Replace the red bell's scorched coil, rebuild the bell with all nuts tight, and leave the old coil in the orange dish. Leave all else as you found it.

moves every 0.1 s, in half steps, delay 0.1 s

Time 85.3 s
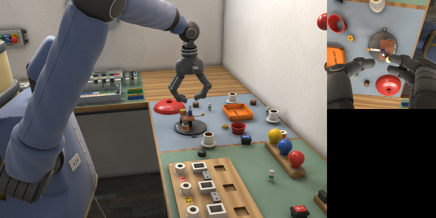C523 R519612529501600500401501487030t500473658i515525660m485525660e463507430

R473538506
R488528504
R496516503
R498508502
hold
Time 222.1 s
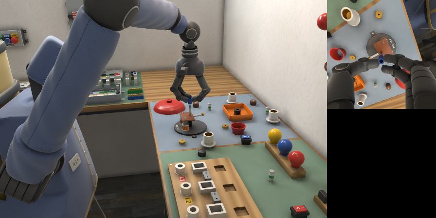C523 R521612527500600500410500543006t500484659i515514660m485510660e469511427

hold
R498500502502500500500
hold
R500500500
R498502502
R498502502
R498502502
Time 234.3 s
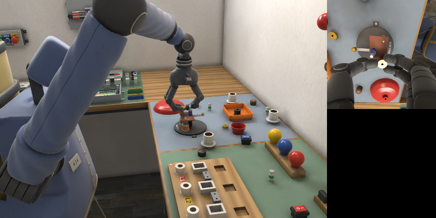C523 R514622531497600500401497488011t500481658i515514660m485515660e473514427

R498502502
R498502502
R498502502
R498502502
R498504502
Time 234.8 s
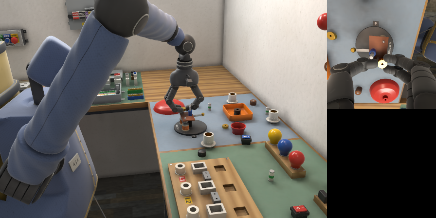C523 R515623531496600500401496488011t500481658i515514660m485515660e474515427

R498504500
R498504500
R498504502
R498498502
hold
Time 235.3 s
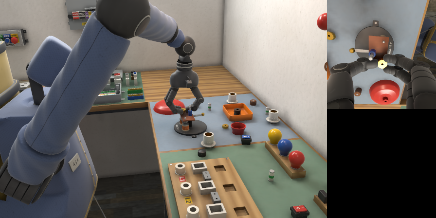C523 R514625531496600500401496488011t500481658i515513660m485515660e475515427

hold
hold
Ri500498499m500494496
hold
hold
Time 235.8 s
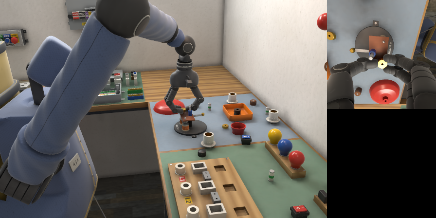C523 R514624531496600500401496488011t500481658i515513660m485515660e475515427

hold
R498500502502502500500
R498502502
hold
R498502502
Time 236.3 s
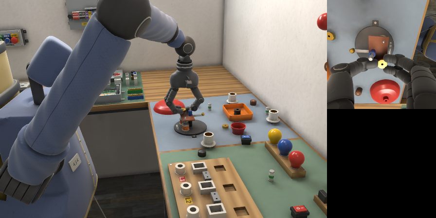C523 R515625531496600501401496489011t500481658i515513660m485515659e476516426

R498502502
hold
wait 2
Rt500503499m500496499
R498496500t500501500i500499500m500499500
Rt500499500i500501500m500501500
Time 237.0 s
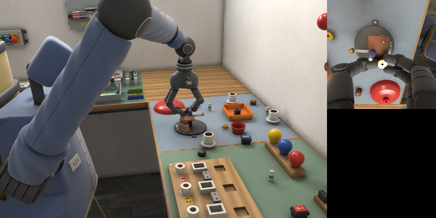C523 R515625531496600501401496489011t500481658i515513660m485516660e476516426

R498494500t500497500i500503500m500502500
R498490502t500496499i500504499m500504499
R498482502t500494500i500509500m500506499
R500464502i500509500m500507499
R504448499500498500500t500499500i500505500m500503500
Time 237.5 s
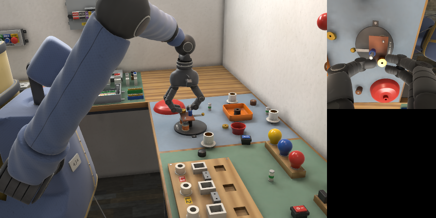C523 R515623531496600501401496489022t500476658i515520660m485521660e475515426

R528446496500494500500t500497500i500505500m500505500
R557454490500490498500
R579474485500486498500e486488530
R588490483499484496500
R592498483499482496500
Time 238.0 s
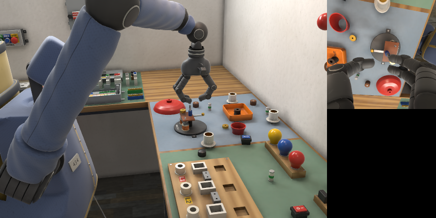C523 R528612528497600501402497480032t500472658i515526660m485527660e470511429

R594500480499482496500
R594504480499480494500
R587516483499480494500
R563546489499488496500
R537572493e542532500
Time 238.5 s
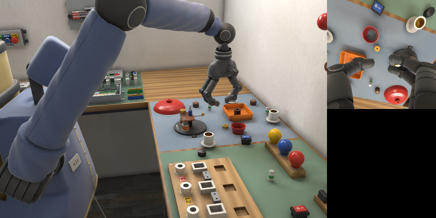C523 R552615523499600500407499464032t500472658i515526660m485527660e473513438

R516578498
R502564502
R498546502
R498530500500500498500
R498516500
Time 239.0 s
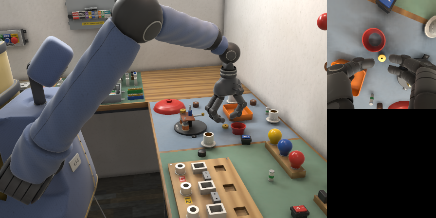C523 R556632522500600500407500464032t500472658i515526660m485527660e482520437

R498506502
R498502502
hold
hold
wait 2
R496504503
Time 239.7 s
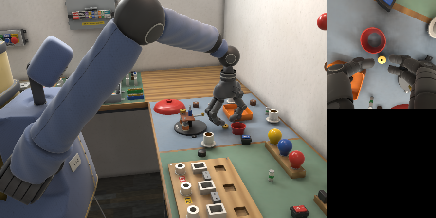C523 R556634522500600500407500464032t500472658i515526660m485527660e483521436

R496514503498498500500
R496522503
R498526502
R498520502
R498512502
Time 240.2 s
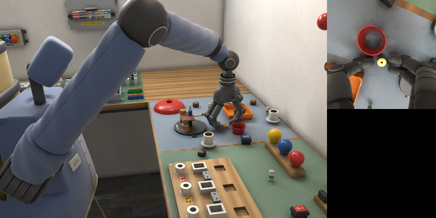C523 R556639522500600499407500463032t500472658i515526660m485527660e485523436

hold
hold
Rt500506500i500496500m500496500
Rt500507500i500495500
Rm500496500
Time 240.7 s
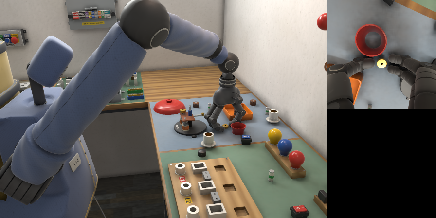C523 R556640522500600500407500463029t500474658i515525660m485525660e486524436

Ri500495500m500496500
Rt500502500i500495500m500496500
Rm500496500
Rt500503500i500495500m500496500
Rt500503500i500495500m500496500
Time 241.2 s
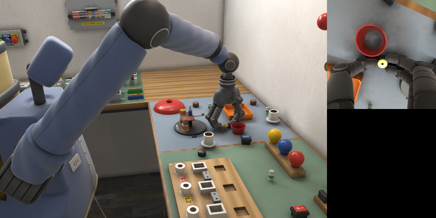C523 R556640522500600500407500463017t500479658i515518660m485520659e486524436

Rt500504500m500496500
Rt500499500i500500499m500501500
Rt500501499i500499499m500499500
Rt500503497i500497498m500497498
Rt500505497i500496498m500496498
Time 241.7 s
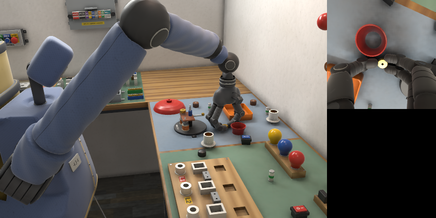C523 R556640522500600500407500463014t500481659i515516660m485518660e486524436

hold
Rt500505498i500495498m500496498
hold
hold
R498494500i500496499m500496499
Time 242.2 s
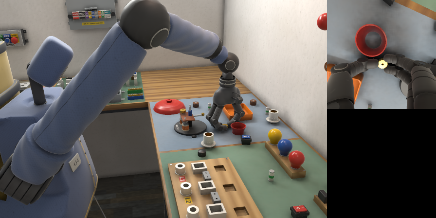C523 R556640522500600500407500463011t500482658i515514659m485517659e486524436

R498490500
R498480502
R498468502
R496448503
R496430503
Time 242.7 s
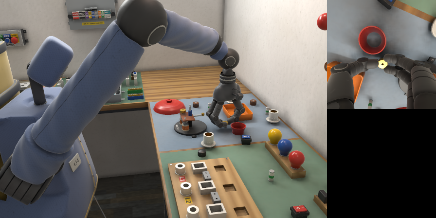C523 R556635522500600500407500463011t500482658i515514660m485517660e484522436

R488412502e455464511
R474406500500502500500e448460505
R445418496500510500500e450464487
R420444493498518502500t500505498i500495498m500495498
R404470492498520502500
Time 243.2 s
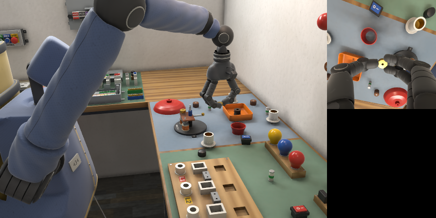C523 R547614521500600500405500467011t500482658i515514660m485517660e472513436

R396490493498520502500
R394502491499522504500
R398508491499524504500e495500448
R420526493499516504500e504506461
R445540498499508504500
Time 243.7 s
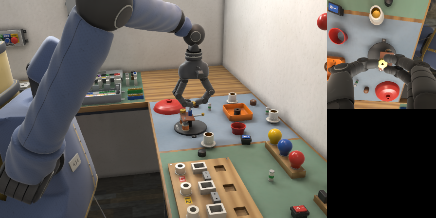C523 R521613518499600499401499486011t500482658i515514660m485516659e466510421

R472544500
R488532502
R494518501
R498508502
hold
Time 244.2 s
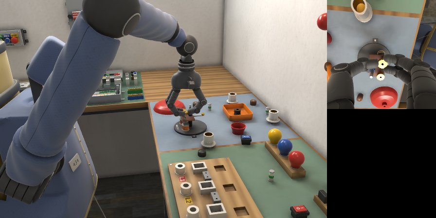C523 R516622518497600499401497488011t500482658i515514660m485516659e470513418

hold
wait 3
R498498500
R498500500502500500500
R498502500
R498502500
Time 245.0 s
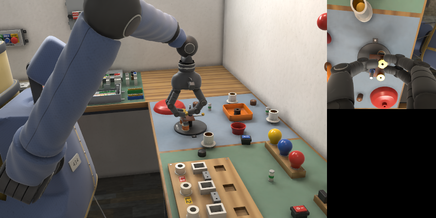C523 R516622518497600500401497488011t500482658i515514660m485516659e471514417

R498502502
R498502502
R498502500
R498502500
R498504502
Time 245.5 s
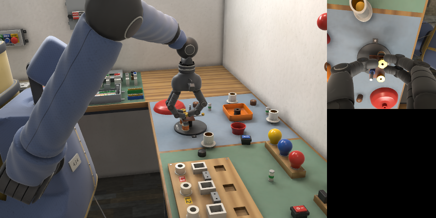C523 R516623518497600500401497488011t500482658i515514660m485516659e472514416

R498504502
R498504502
R498502502
R498502502
R498502500
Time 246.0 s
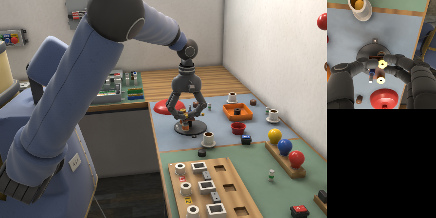C523 R516625518497600500401497488011t500482658i515514660m485516659e473515416

hold
R498496502
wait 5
Rt500504499i500497498m500497498
R498496500t500501500i500499500m500499500
R498494500t500499500i500501500m500501500
R498494500t500498500i500502500m500502500
R498488502t500497499i500504499m500503499
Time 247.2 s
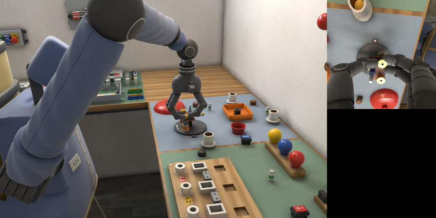C523 R516625518497600500401497488013t500480659i515514660m485517660e473515416

R498480502t500496499i500506499m500505499
R494462501t500493500i500509500m500508500
R490450499500496500500t500498500i500504500m500502500
R488460500501472496500m500500501
R488480500503448492500t500502500e462478491
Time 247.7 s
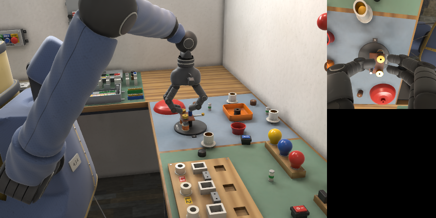C523 R515617518497600500401497485026t500475658i515522660m485523660e469512416

R488492498505436489500
R485494496505434489500
R485496496506434489500
R483498496509434491500
R483498496511434492500e484504448
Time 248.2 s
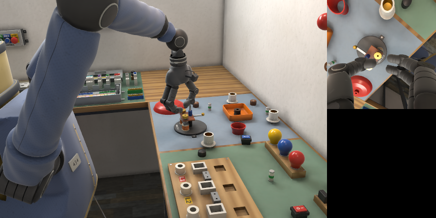C523 R512615517506600506427508433023t500476658i515522660m485522660e460508411

R483498496511434492500
R485498496511434494500
R488500498512434496500
R490504497514434498500e507522449
R490506497514438498500
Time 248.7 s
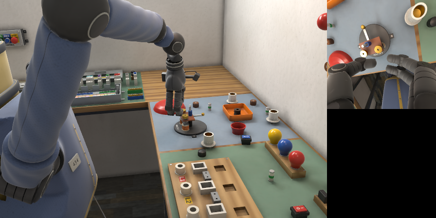C523 R508615516504598519479519404023t500476658i515522660m485522660e458510398

R486514498510452501500
R486526498506468501500
R490532499
R494528501502496500500
R498518500
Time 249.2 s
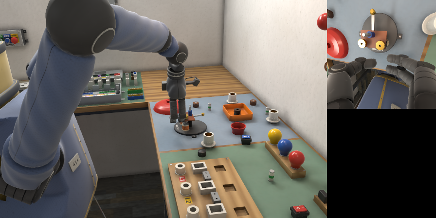C523 R505621515497597526510526404023t500476658i515522660m485522660e461515390

R498508500
hold
R498498502
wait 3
R512500500
R523502505498498500500e506498515
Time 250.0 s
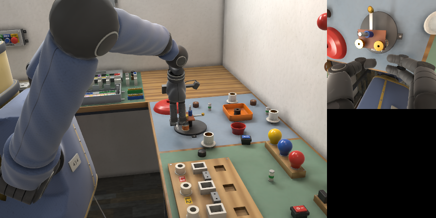C523 R505623515497596526510526404023t500476658i515522660m485522660e462516390

R514502542e516492544
R494498584
R485498605500500498500
R486498609
R494504610i500485497e531498588
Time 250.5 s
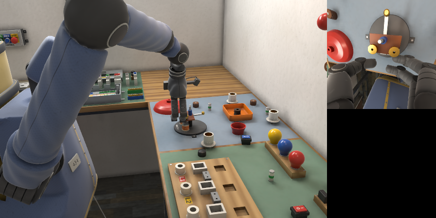C523 R506623527497597525510525404029t500476658i515534662m485522660e467514402

R493502592i500489498
R491496534
R489494467i500490498
R494492416i500495499
R503494393i500499500e472508403
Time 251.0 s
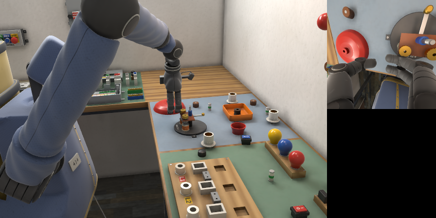C523 R503624541497597525510525404021t500476658i515518659m485522660e470513413

R508496388i500504501e466508404
R511498397i500505501e467510414
R521500434i500505501
R526502482
R514504542
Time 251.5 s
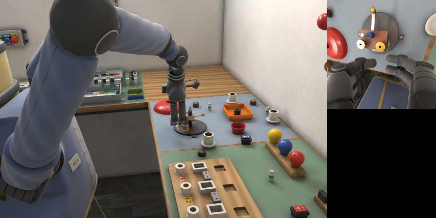C523 R506623515497596527511527404022t500477658i515520660m485522660e462516390

R494502586
R485498605e529490587
R486498609i500490499e527492589
R494504612i500484497e531500588
R493502592i500488497
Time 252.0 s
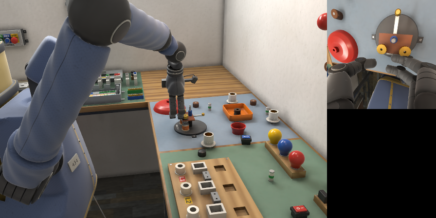C523 R505623533498597525509525404027t500477658i515529662m485522660e468514407

R490496532
R489492467i500490497
R494494416i500497499
R503496393i500501500e472506403
R510496389i500504501e466506404
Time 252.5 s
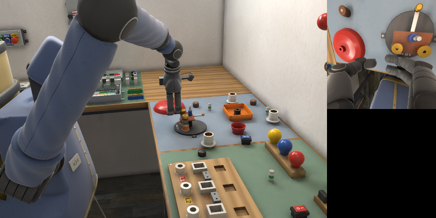C523 R503624535497597525511526404020t500477658i515517659m485522660e469514407

R512496399i500505501e467510414
R521500434
R525502480
R514504542
R494502586
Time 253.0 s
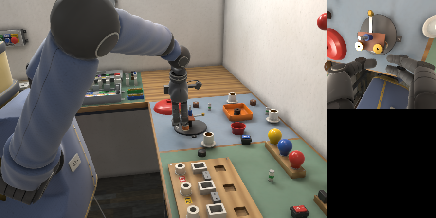C523 R508624515497596526511527404023t500477658i515521660m485522660e463516390

R485498603e529488587
R486498609i500490499e527490589
R494504612i500485497e531498590
R493502592i500489498
R490496532i500490498
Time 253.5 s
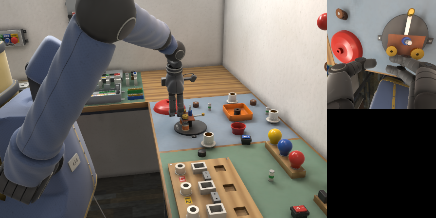C523 R505624539497597524510525404026t500476658i515527661m485522660e470514412

R489492467i500491498
R494492416i500496499
R503494394i500500499e472508403
R510498389i500504501e466508404
R512500399
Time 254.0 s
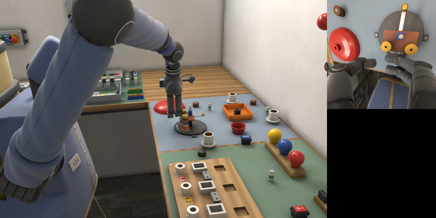C523 R504623529497597526511526404020t500477658i515517659m485522660e467515402

R521500436i500504501
R526502482
R514502540
R494500586e527490575
R485498605e527488589
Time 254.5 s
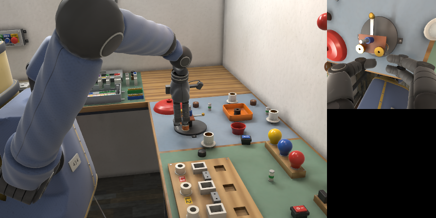C523 R509624518497596526511526404023t500477658i515521660m485522660e465517393

R486498611e529494589
R496504610i500485497e535502588
R493502590i500489498e526502571
R490496532
R489494469i500490497
